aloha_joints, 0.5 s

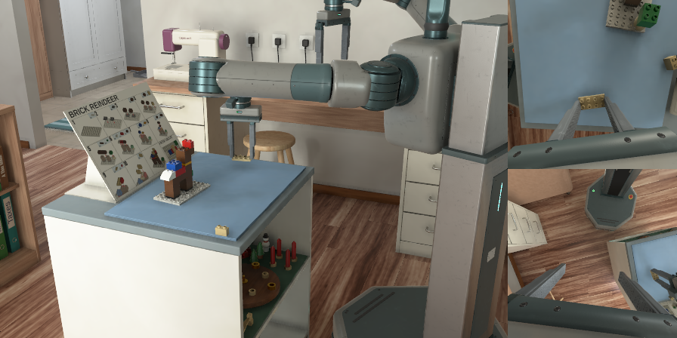R joints 117 33 -89 109 -63 97 -102, 507 -128 330, 0 0 -100, 0 100 0, 128. L joints 96 46 -106 109 90 -78 6, 576 249 56, 0 0 -100, 83 55 0, 56. Torso joints 587. Camera -719 1439 685, 67 -65 -36, -70 -72 -2
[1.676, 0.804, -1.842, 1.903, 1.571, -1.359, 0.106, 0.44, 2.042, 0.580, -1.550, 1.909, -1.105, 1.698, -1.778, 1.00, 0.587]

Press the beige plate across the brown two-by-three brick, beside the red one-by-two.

[1.810, 1.021, -1.781, 1.891, 1.685, -1.524, -0.251, 0.36, 2.039, 0.581, -1.556, 1.914, -1.110, 1.690, -1.777, 1.00, 0.591]
